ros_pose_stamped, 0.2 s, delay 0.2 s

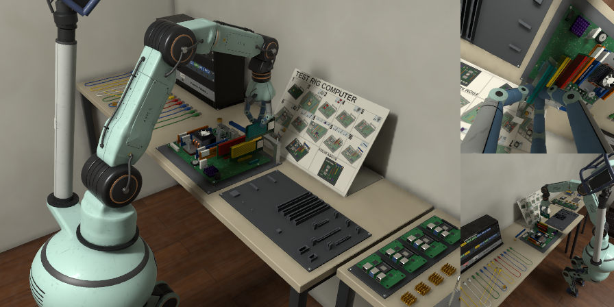R 502 60 172, 0 0 -100, 0 100 0, 5, tips 0 -14 145, 5 7 143, -5 7 143. Base. Camera -385 -991 891, 50 69 -52, 81 -59 0
pose: {position: {x: 0.5021, y: 0.0601, z: 0.1719}, orientation: {x: 0.002, y: 1.000, z: -0.002, w: 0.001}}
gripper: {position: 0.0054}
thumb: {thumb_x: 0.0000, thumb_y: -0.0142, thumb_z: 0.1451}
index: {index_x: 0.0055, index_y: 0.0073, index_z: 0.1430}
middle: {middle_x: -0.0047, middle_y: 0.0073, middle_z: 0.1433}
base: {forward: 0.0000, left: 0.0000, turn_left: 0.000}

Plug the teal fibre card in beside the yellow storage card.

pose: {position: {x: 0.5035, y: 0.0742, z: 0.1076}, orientation: {x: 0.002, y: 1.000, z: 0.003, w: 0.002}}
gripper: {position: 0.0350}
thumb: {thumb_x: 0.0000, thumb_y: 0.0182, thumb_z: 0.1220}
index: {index_x: -0.0252, index_y: -0.0142, index_z: 0.1101}
middle: {middle_x: 0.0262, middle_y: -0.0151, middle_z: 0.1093}
base: {forward: 0.0002, left: 0.0000, turn_left: 0.000}
